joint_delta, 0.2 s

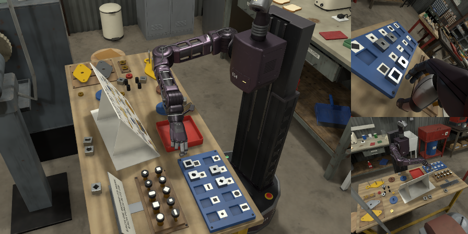R joints 85 19 -96 92 79 -45 3, 503 97 900, 6 -1 -100, 32 95 1, 41, tips 13 13 104, 20 66 105, 5 66 106, -8 34 56, -18 33 50. Torso joints 634. Base. Camera 1032 840 1843, -43 -63 -65, -83 56 1

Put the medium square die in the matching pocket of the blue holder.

R498607494588471503514499t500500500i500501500m500500500r500500500l500500500 T502 B500500500
